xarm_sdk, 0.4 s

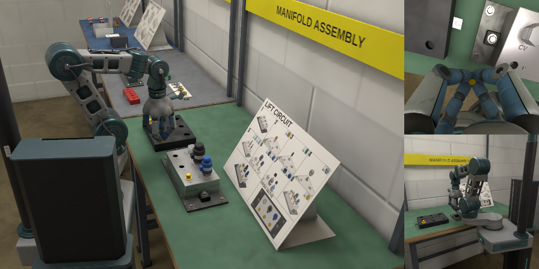R 298 -192 1011, 1 0 -100, -97 24 -1, 8, tips 0 -12 156, 14 0 157, 0 15 157, -13 0 157. Base. Camera -922 -248 1701, 87 -7 -49, -7 -100 1
arm.set_servo_cartesian([298.5, -192.2, 1011.2, -179.2, -0.1, -104.0])
arm.set_gripper_position(44)
arm.move_thumb(0.0, -12.4, 156.5)
arm.move_index(14.1, 0.0, 156.5)
arm.move_middle(0.0, 14.9, 156.7)
arm.move_ring(-13.1, 0.0, 157.0)
base.move(0.0, 0.0, 0.0)

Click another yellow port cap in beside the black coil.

arm.set_servo_cartesian([196.2, -237.2, 1024.8, -179.9, -0.3, -112.1])
arm.set_gripper_position(0)
arm.move_thumb(0.0, -1.6, 150.8)
arm.move_index(-1.7, 0.0, 147.7)
arm.move_middle(0.0, -1.9, 147.8)
arm.move_ring(3.7, 0.0, 147.2)
